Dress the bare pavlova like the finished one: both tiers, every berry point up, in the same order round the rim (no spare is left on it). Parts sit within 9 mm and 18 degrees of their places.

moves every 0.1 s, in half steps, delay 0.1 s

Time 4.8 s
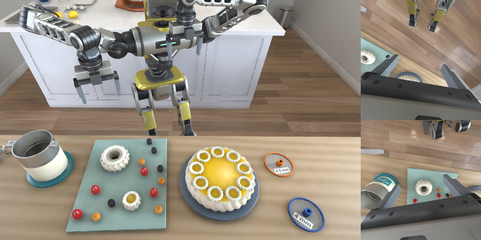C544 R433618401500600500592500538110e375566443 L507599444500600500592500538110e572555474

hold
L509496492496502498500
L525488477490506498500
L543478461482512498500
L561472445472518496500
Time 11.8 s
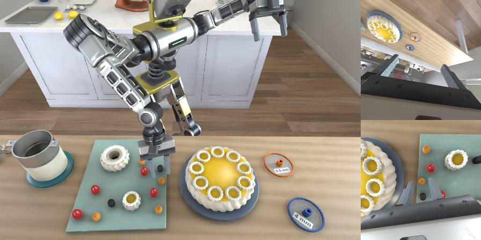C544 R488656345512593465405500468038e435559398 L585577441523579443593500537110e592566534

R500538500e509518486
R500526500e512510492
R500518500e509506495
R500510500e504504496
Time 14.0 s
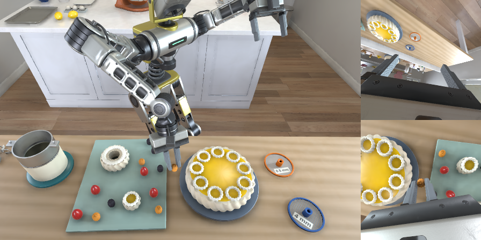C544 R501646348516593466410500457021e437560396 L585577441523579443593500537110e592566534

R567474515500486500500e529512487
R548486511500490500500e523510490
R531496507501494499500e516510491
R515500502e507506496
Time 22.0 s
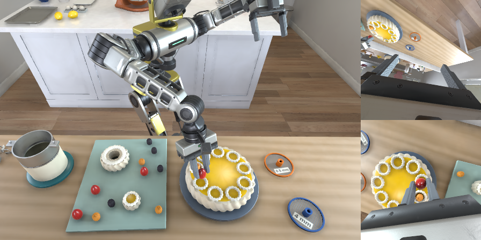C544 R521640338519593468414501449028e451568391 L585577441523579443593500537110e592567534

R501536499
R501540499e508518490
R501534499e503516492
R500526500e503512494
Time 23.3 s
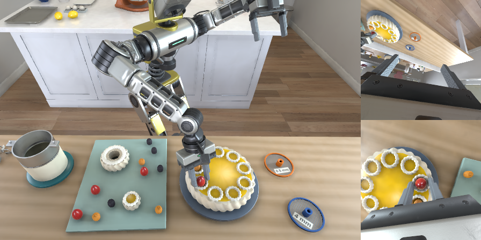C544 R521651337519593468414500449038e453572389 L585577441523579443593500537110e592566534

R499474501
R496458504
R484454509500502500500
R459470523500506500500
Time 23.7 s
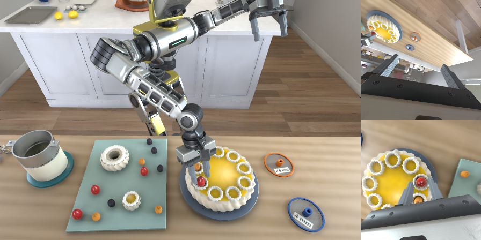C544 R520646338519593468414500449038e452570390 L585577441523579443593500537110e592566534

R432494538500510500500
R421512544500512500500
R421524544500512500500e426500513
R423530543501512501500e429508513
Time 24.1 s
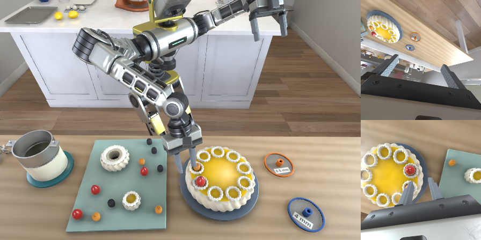C544 R506644346517592466410500456038e434565394 L585577441523579443593500537110e592566534

R424530541501514501500e433512515
R434528538500512500500
R447526531500508500500
R462522521501506501500
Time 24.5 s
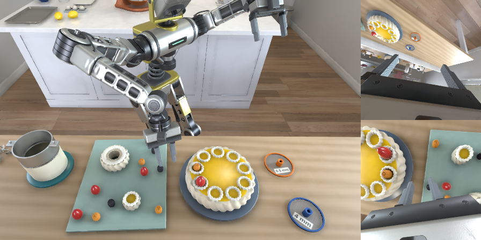C544 R490650355514592465407500464038e420569397 L585577441523579443593500537110e592566534

R477518513
R490512507
hold
hold
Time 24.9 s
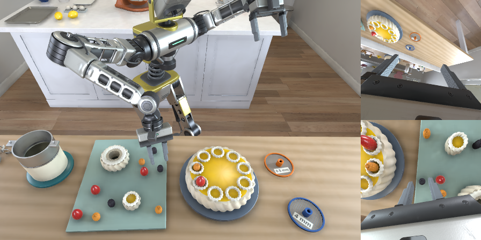C544 R486653358513593465406500466038e418570398 L585577441523579443593500537110e592566534

hold
R500518500
R501538499
R501542499500502500500
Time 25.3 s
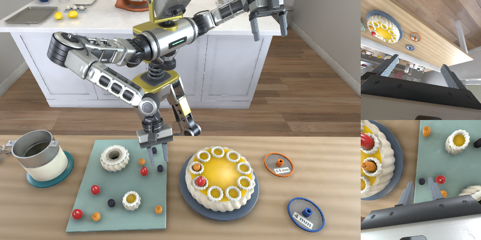C544 R486656358512593465406500466038e418570397 L585577441523579443593500537110e592566534

R501536499
R501526499
R500518500
R500510500
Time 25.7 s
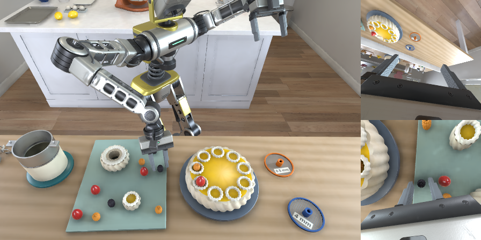C544 R486664358512593465406500467038e422573394 L585577441523579443593500537110e592566534

R500506500
hold
hold
R500500500500500500482
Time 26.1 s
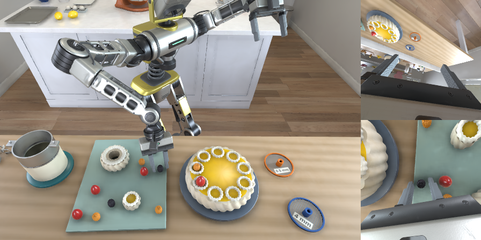C544 R486665358512593465406500467038e422574394 L585577441523579443593500537110e592566534

hold
hold
hold
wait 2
R500486500500498500500
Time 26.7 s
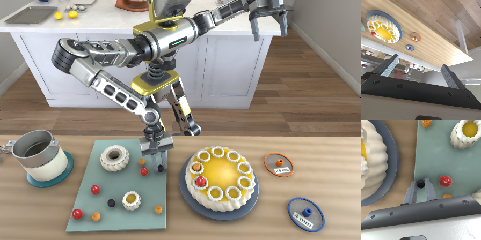C544 R486665358512593465406500467021e422574394 L585577441523579443593500537110e592566534

R500470500
R506454497
R516444491500498500500
R541440474500494500500
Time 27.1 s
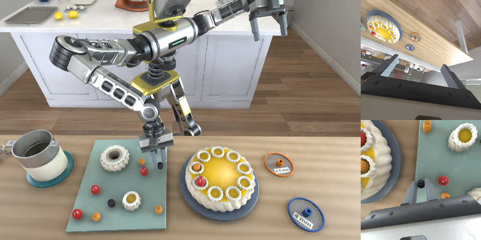C544 R487659357513593465406500466021e420572396 L585577441523579443593500537110e592566534

R563444459500492500500
R576454453500490500500
R582462450500488500500
R585466448499486499500
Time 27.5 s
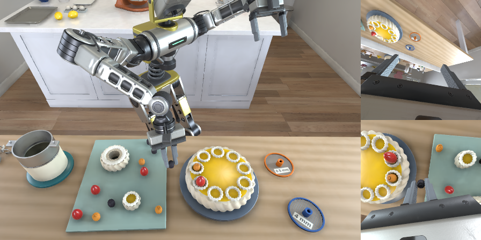C544 R501646348515593466409500459021e435566393 L585577441523579443593500537110e592566534

R585468448499486499500
R585468448500488500500
R582472448500490500500
R573484453499490499500
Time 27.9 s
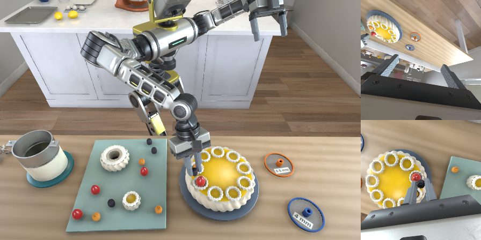C544 R518639338518593468412500452021e449567391 L585577441523579443593500537110e592566534

R560496462499492499500
R538510474
R519518485497498500500
R506512495
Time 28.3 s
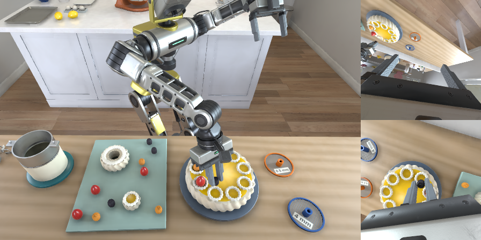C544 R531639329520593469415500447021e465574389 L585577441523579443593500537110e592566534

R500504497
hold
hold
R499518499501500499500
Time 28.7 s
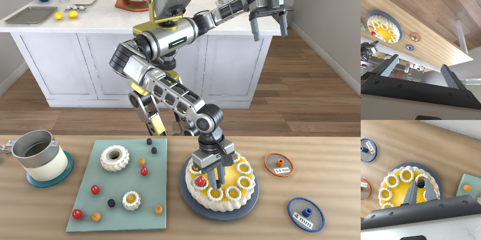C544 R532640329520593468416500446021e465574389 L585577441523579443593500537110e592566534

R500536497
R500540497
R500534500
R500526500
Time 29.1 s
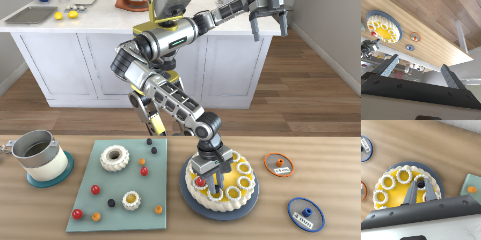C544 R532647328521593469416500446021e465577388 L585577441523579443593500537110e592566534

R500520500
R500512500
R500508500500500500518
hold
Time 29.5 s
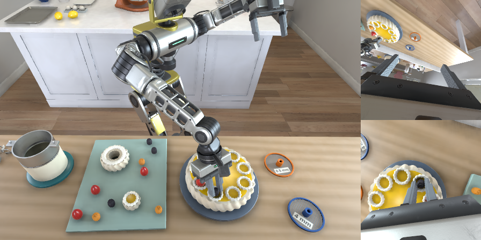C544 R532651328521593468416500446025e466579388 L585577441523579443593500537110e592566534

hold
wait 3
R499488501
R497472500
R490458498500502500500
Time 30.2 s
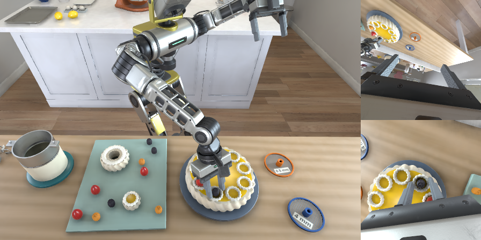C544 R532650328521593469416500446039e466578388 L585577441523579443593500537110e592566534

R478452496500504500500e476482500
R445472490501510501500
R416496484500516500500
R403516479500518500500
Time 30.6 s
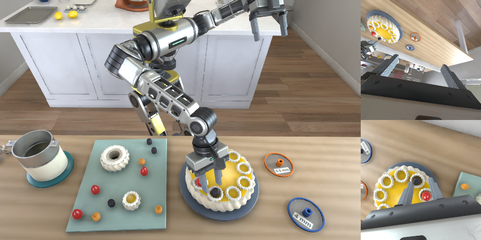C544 R523642327518593468413500451039e456573388 L585577441523579443593500537110e592566534

R403524479500520500500
R405530481500520500500
R407530484500520500500
R417528486501516501500
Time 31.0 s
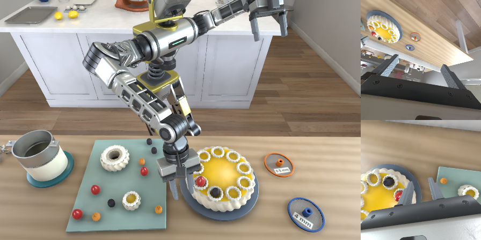C544 R501648323514593465406501465039e442574388 L585577441523579443593500537110e592566534

R433524488501512501500e459516499
R454522491499510501500
R471518494499506501500
R486510496
